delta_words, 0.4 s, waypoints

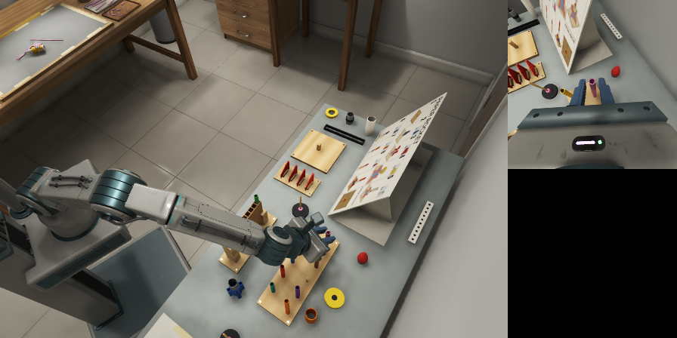R 102 879 386, 61 69 39, 54 0 -84, 24. Base. Camera 1785, -9 81 57, 99 11 0

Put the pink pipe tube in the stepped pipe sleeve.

R away 1 tipaway 0 close 7 B500500500
